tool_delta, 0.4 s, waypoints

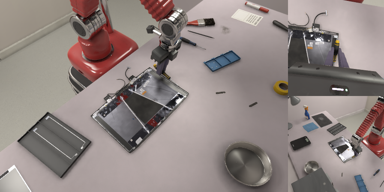R 36 679 620, -13 98 13, 70 0 71, 17. Camera 720, -5 82 58, 100 6 0

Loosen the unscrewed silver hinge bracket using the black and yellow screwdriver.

R499500503500500500483
